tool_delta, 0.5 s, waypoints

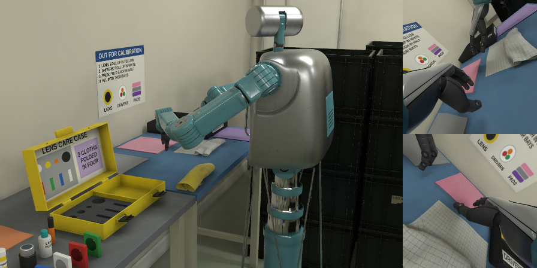R -34 574 2138, -2 100 1, -92 -2 40, 46, tips 69 63 105, 25 125 113, 4 123 123. L -151 575 1960, -4 97 25, 15 26 -96, 40, tips 15 -19 124, 21 -74 125, 4 -74 125. Base. Camera 1462, 0 26 97, 100 -1 0

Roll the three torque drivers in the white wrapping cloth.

R500498500500500500482t487542469i502519484m501529479 Lt500500500i500500500m500500500 B500500500
